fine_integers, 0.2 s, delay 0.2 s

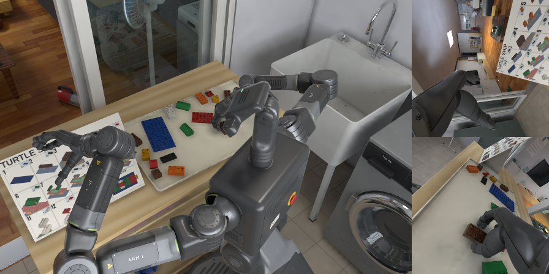R 365 -377 27, 0 0 -100, 47 88 0, 43, tips 15 18 124, 24 75 125, 6 75 125, -10 40 66, -21 39 60. L 424 370 413, 37 69 -62, -92 36 -15, 96, tips 15 12 123, 21 -106 124, 4 -106 125, -13 -107 122, -28 -104 102. Base. Camera -268 670 1201, 40 -57 -72, -80 -60 4
36503,-37729,2660,-7619,-30455,-9,4290,1503,1754,12436,2360,7542,12546,594,7546,12533,-989,4034,6612,-2138,3893,5962,42362,36986,41251,-13612,18401,4722,9600,1507,1203,12307,2108,-10567,12423,401,-10620,12530,-1251,-10690,12154,-2811,-10437,10222,0,0,0

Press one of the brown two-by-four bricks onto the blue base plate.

36506,-37666,1114,-7544,-30532,-20,4302,1517,1743,12436,2357,7508,12555,688,7589,12508,-998,4069,6622,-2077,3882,5896,42275,37061,41262,-13615,18385,4697,9600,1507,1203,12307,2108,-10567,12423,401,-10620,12530,-1251,-10690,12154,-2811,-10437,10222,-5,-6,1
